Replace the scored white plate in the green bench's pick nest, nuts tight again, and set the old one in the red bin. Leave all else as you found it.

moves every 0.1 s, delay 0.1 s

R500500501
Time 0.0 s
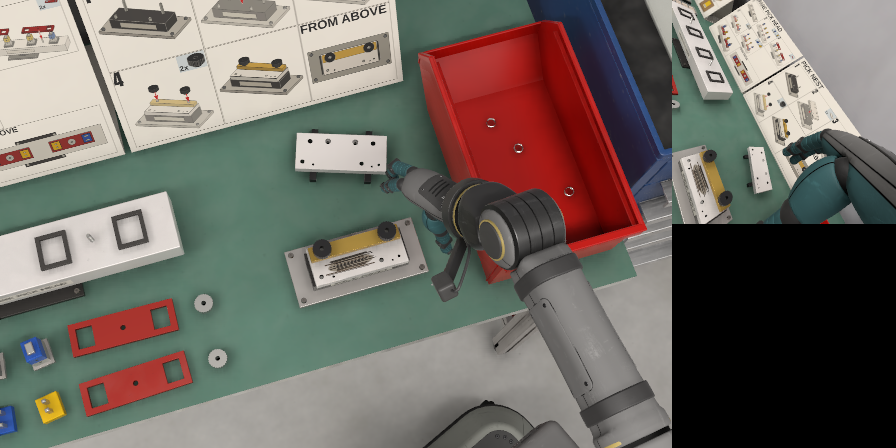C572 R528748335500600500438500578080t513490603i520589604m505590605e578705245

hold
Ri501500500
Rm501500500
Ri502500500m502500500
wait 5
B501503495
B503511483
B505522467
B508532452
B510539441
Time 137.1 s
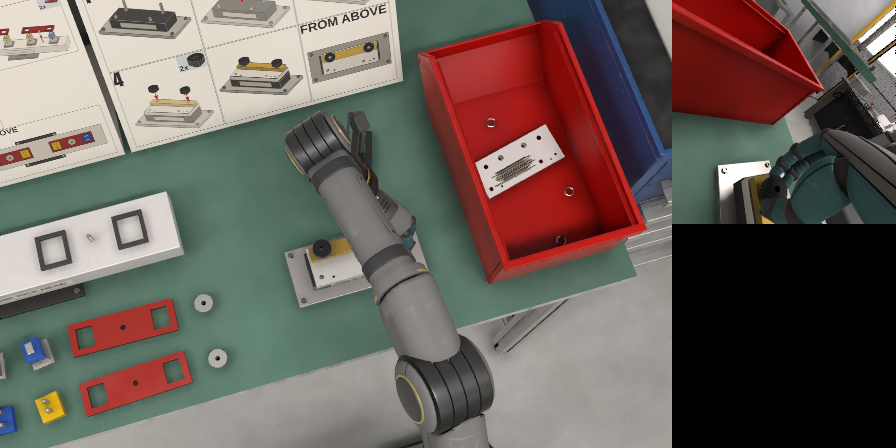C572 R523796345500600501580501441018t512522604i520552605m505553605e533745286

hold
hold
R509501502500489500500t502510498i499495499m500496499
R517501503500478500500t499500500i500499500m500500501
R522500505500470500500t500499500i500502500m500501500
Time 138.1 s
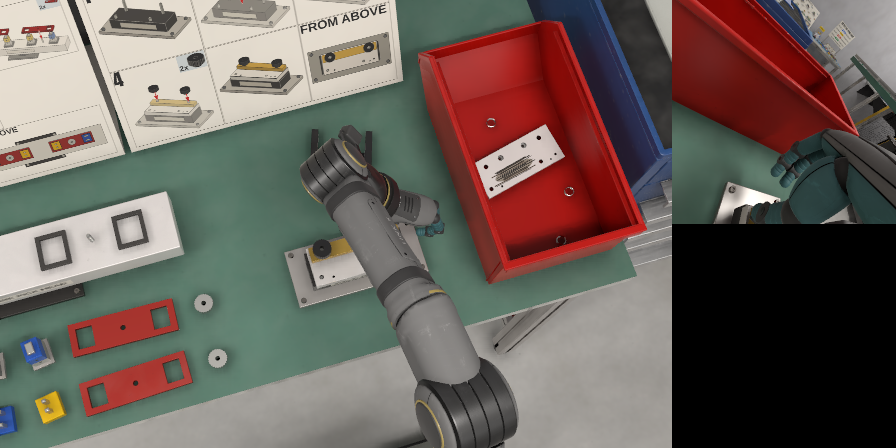C572 R531797347499600500599501489029t517514605i520556605m505556605e537737279

R502499495500467500500t493501499i500505500
R498499494500466500500t491500500
R494500494500466500500t491497500m501501500
R491500496500466500500t492493501
R487500499500467500500t495491501
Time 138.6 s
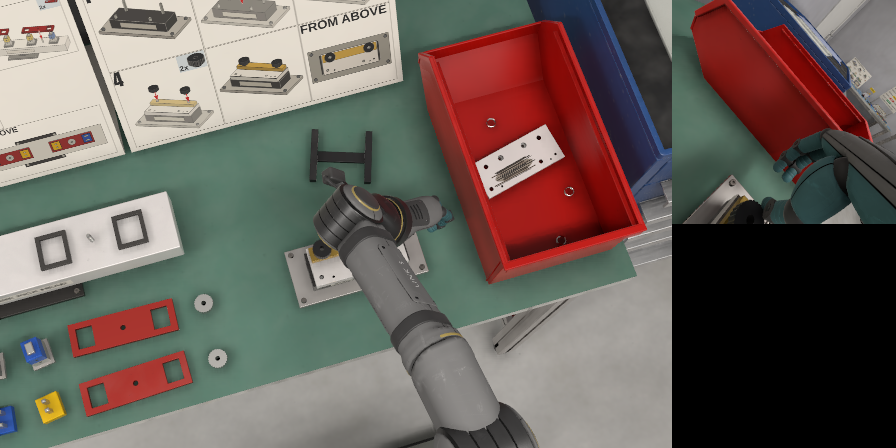C572 R531797346500600500593500538027t511522603i520562605m505562605e541729266

R486500502500467500500t498491501
R485500505500468500500t501493501
R486500508500468500500t503496501
R486499510500468500500t505500500
R487499512500468500500t505502500
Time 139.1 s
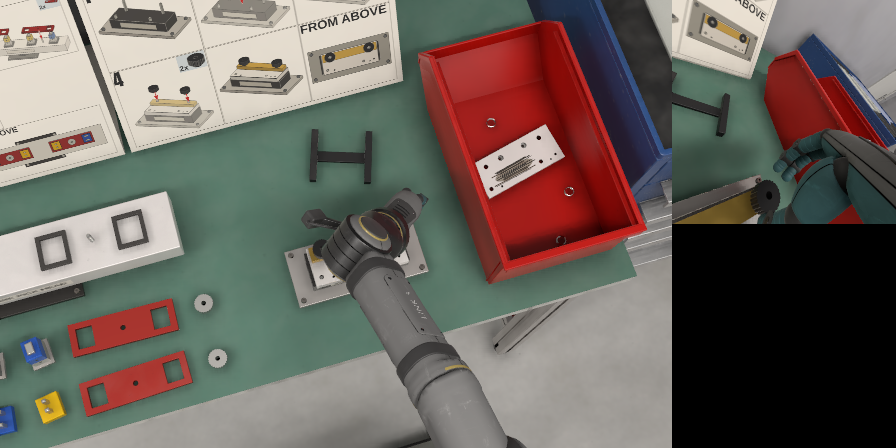C572 R525797347500600499563501578038t508511605i520562605m506562605e542725258

R489499513501468500500t505504500
R491500514501468500500t506506500
R495500513500468500500t505509500
R498500511500468501500t503510499
R502500509500468501500t500511499e513500503
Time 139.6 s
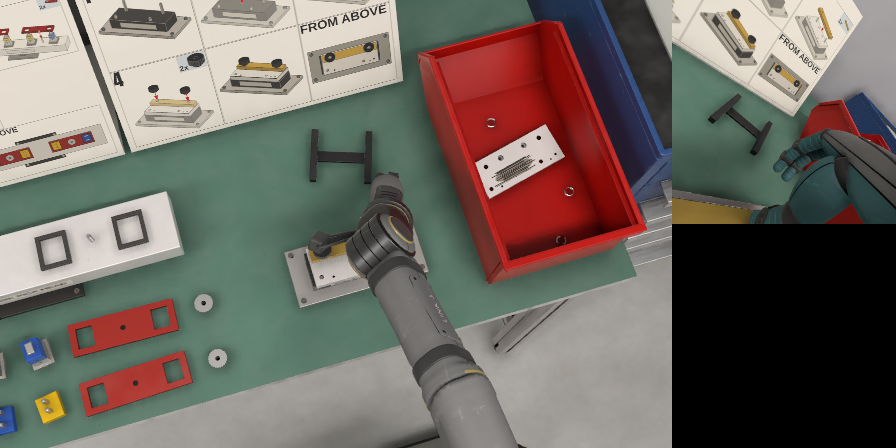C572 R520797352501600499517501598039t516510605i520562605m506562605e544725256

R505500507500468501500t498509499
R507500504500468500500t495507499
R508500501500468500500t492503500
R507501496500468500500t491498500
R505501492500467501500t491494501
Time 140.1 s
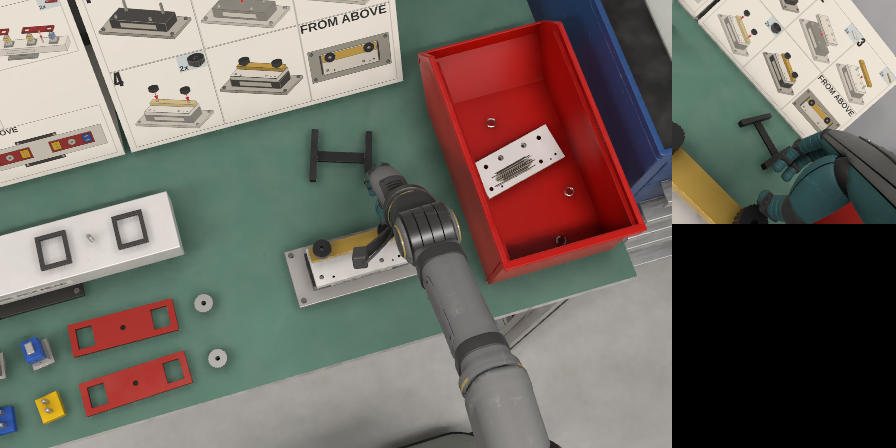C572 R521797354501600500469500595024t516525603i520562605m506562605e550725258

R501501489499467501500t493490501
R498501487499467501500t496488502
R495500486500467501500t499490501e526509507
R493500484500467501500t502492501e526510509
R491499485500468501500t504495501
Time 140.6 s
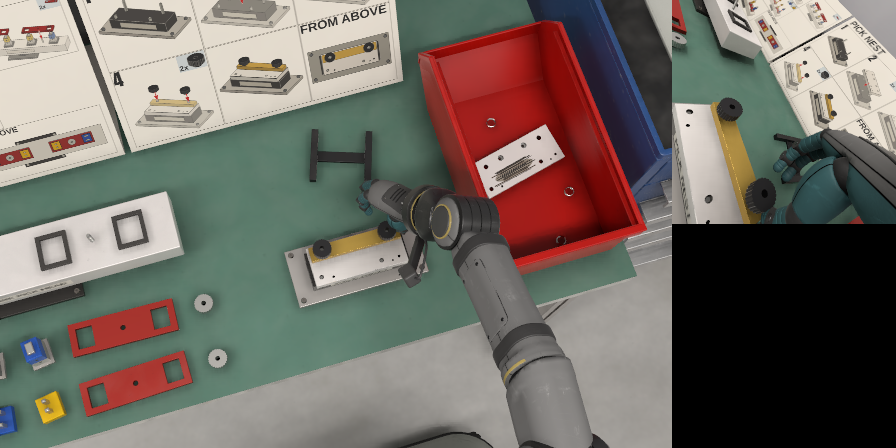C572 R521797349501600500427500568035t507514604i520562605m506562605e559727260

R489499486499468500500t505498501
R488500489499468500500t505501500
R488500491500468500500t505504500
R489500494500468500500t504505500
R490500497500468500500t502508500
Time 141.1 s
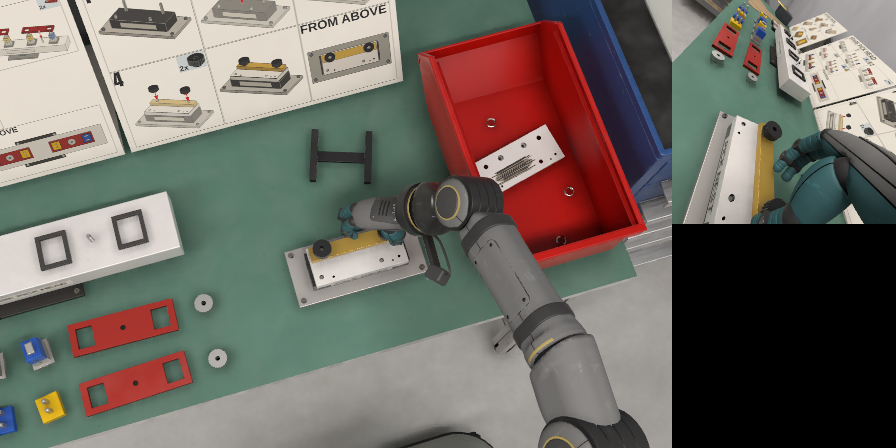C572 R517797343500600501403500525042t513508605i520562605m506562605e568733267

R491501501499468500500t500510499
R494501504499468500500t498511499
R497501506500468500500t494510499
R500501507500468500500t491508499
R505501507500468500500
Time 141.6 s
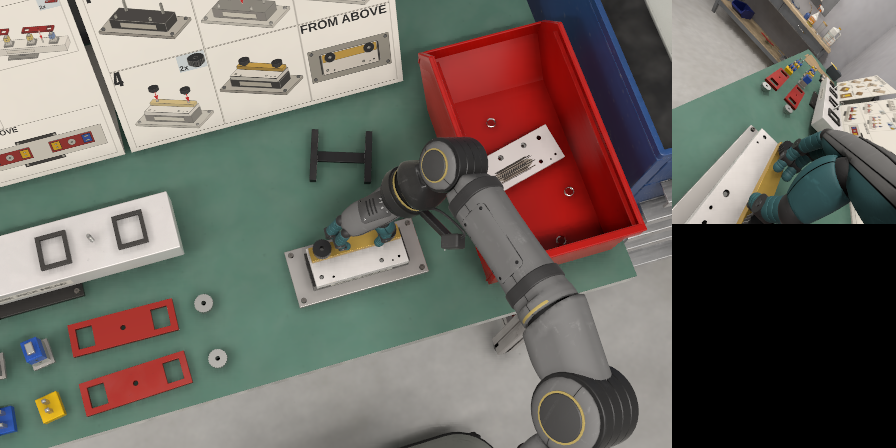C572 R513797343500600500403500476029t523521604i520562605m506562605e569742279

R509502505500468499500t488497500
R513502503500468499500t490493501
R515502500500468499500t492489502
R517502497500468499500t496487502
R517501495500470499500t501487502
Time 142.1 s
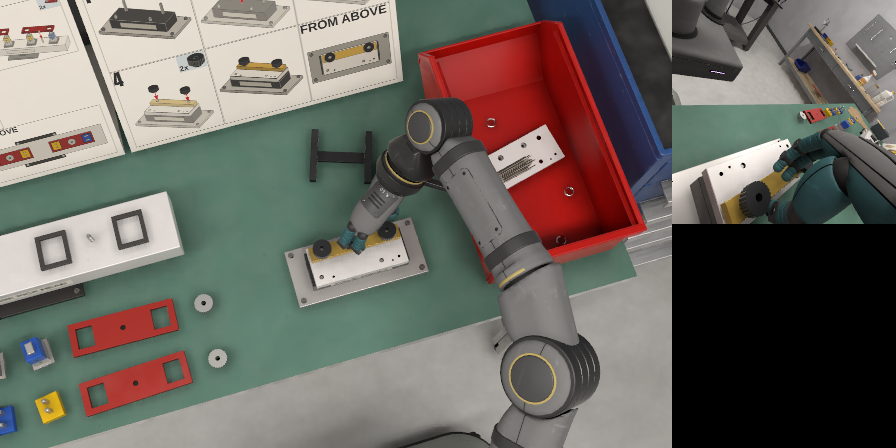C572 R517797344499600501426500432028t505521603i520562605m506562605e564752290

R514500500500479499500t504491501
R511499506t507495501
R507500507t506500500
Rt504505500
R501500501
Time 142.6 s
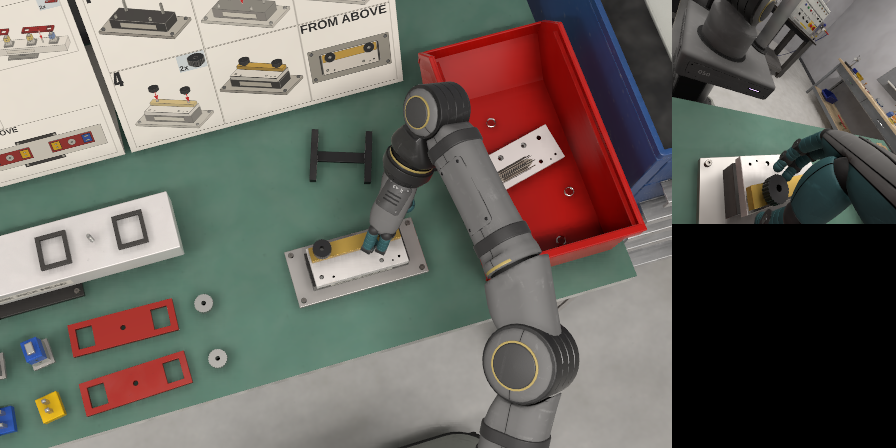C572 R523797345500600501444500417038t511511605i520562605m506562605e559756294

Rt501505500
hold
R500499499
R499499492
R499500484
R498500481
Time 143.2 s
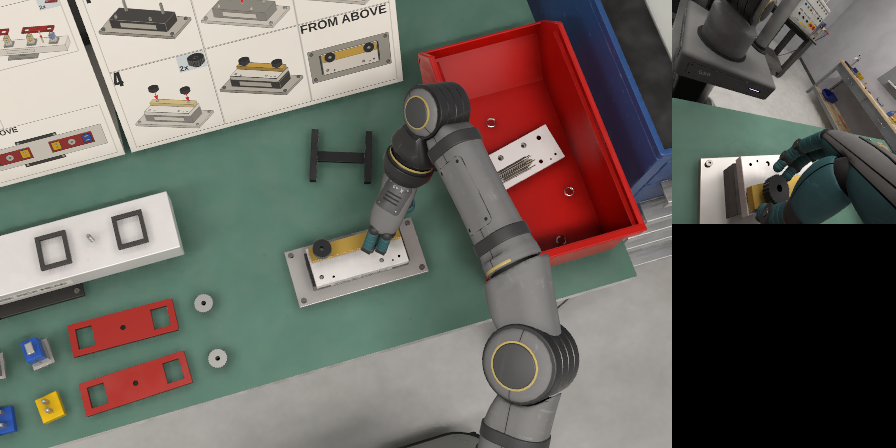C572 R522797344500600501444501417033t512517605i520562605m506562605e561755293

R497500482
R494499486
R490499489t500508499
R486500495t498509499
R484500500t496510499
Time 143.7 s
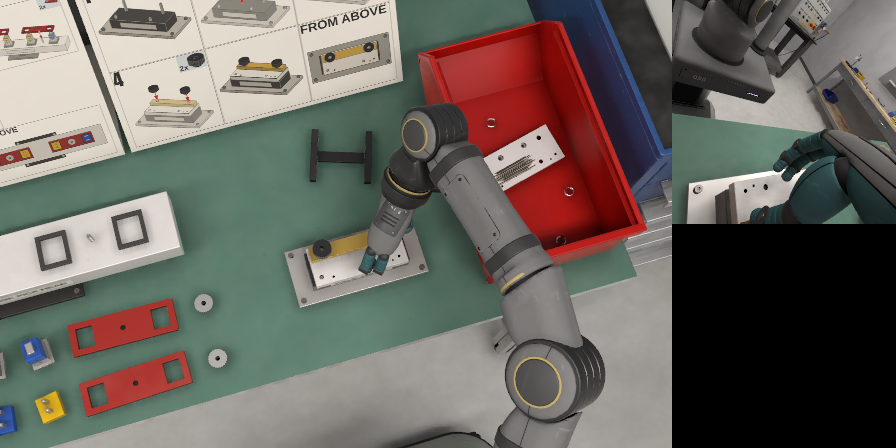C572 R521797337501600501444501417038t516511605i520562605m506562605e564751289

R485500506t493509499
R487500510t489507499
R493500514t488501499
R499501515t491496500
R505501513t495493501
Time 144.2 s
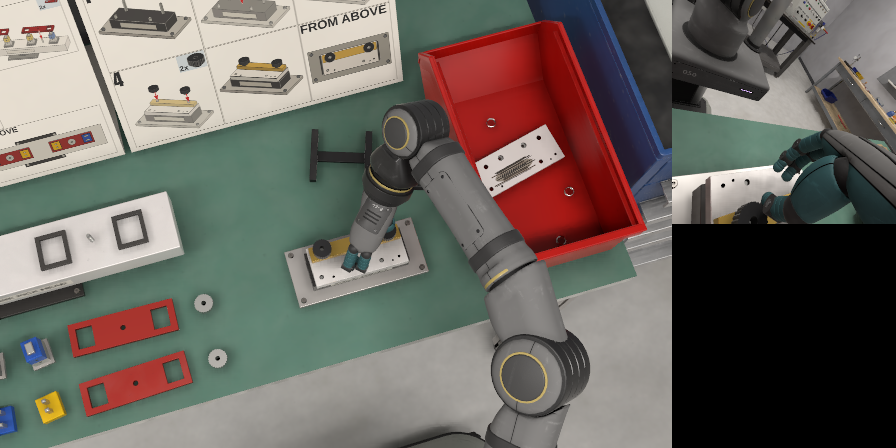C572 R516797339500600501444501417023t512526603i520562605m506562605e560753292

R509501509t498492501
R512500504t501492501
R514500500t503493501
R514500495500500500500t506494501
R512500491t509496501
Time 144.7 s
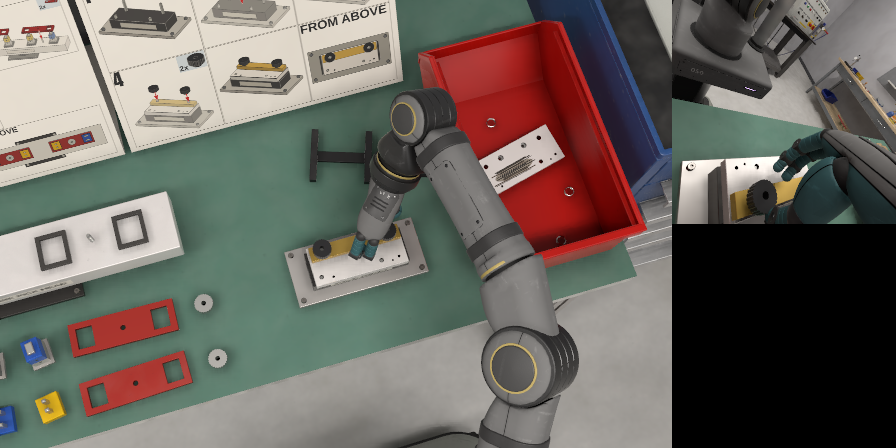C572 R519797343500600501444501417032t504517603i520562605m506562605e559755294

R507499487t511500501e514493491
R501499486t511504501
R495499487t508507500
R491499490t504510500
R488500495t500509500
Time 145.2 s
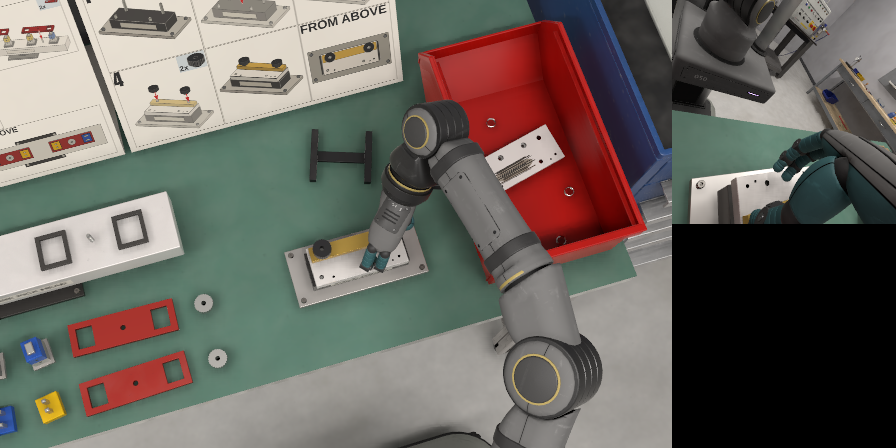C572 R522797338500600501444501417039t516510605i520562605m506562605e564752290

R486500500t498508500
R486500505t495506499
R488500510
R493501513t490499500
R499501515t490495501
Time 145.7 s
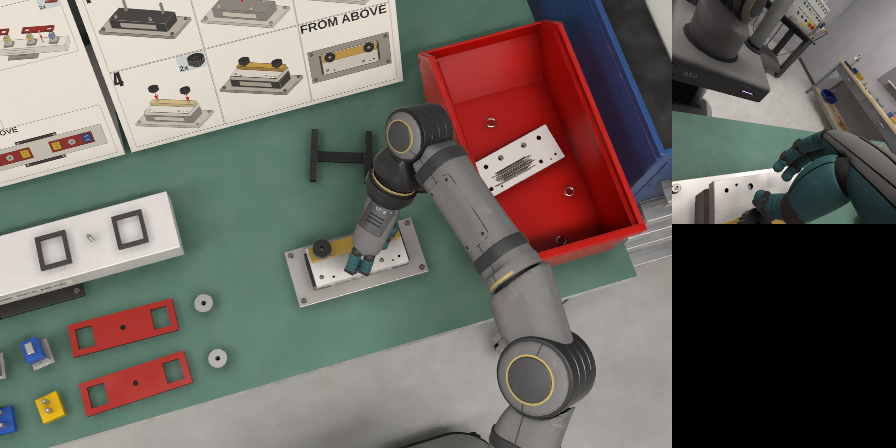C572 R517797338500600500444500417025t520524603i520562605m506562605e562752291

R506502513t491491501
R511502511t494488501
R514502506t497487501
R515501502t501488502
R514500504t504491501
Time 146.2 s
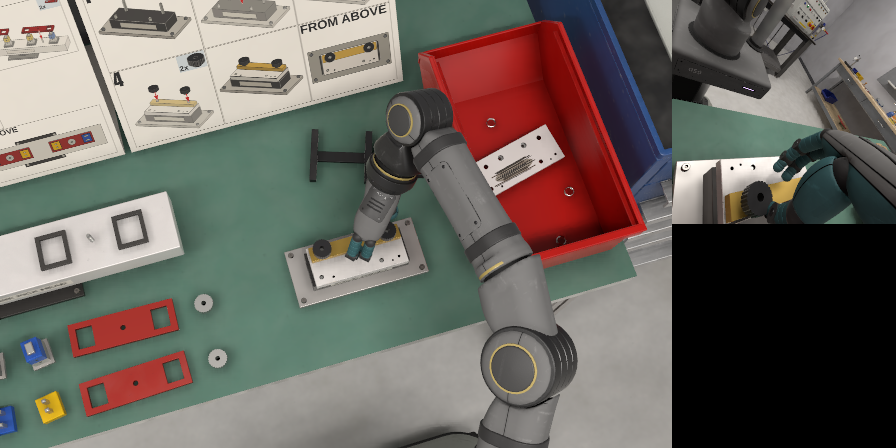C572 R518797343500600501445500417029t506520603i520562605m506562605e559756294

R513499508t507495501
R508499508t507499501
Rt504504500
Rt502505500
hold
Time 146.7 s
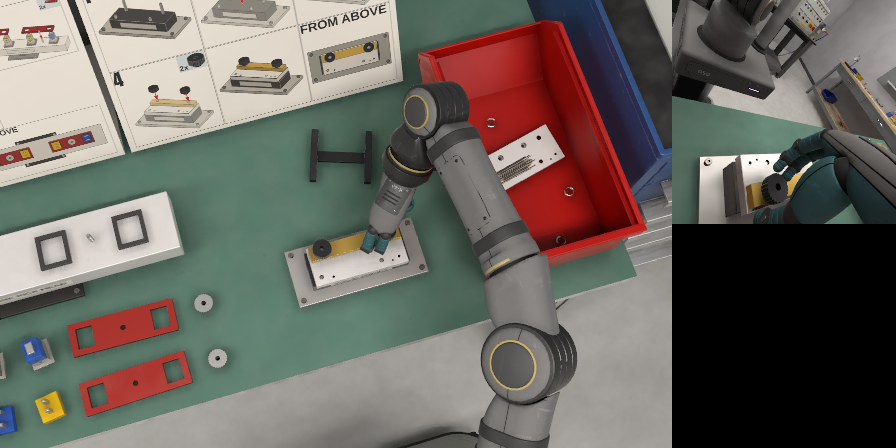C572 R522797345500600501444500417037t512512605i520562605m506562605e559757295

Rt500503500
Rt500503500i500498500m500497500
R501500500500501500500t500505500i500496500m500495500
R501500500500502500500t500505500
R500500500500503500500t500505500i500496500m500495500
R500499500500503500500t500505500i500496500m500495500
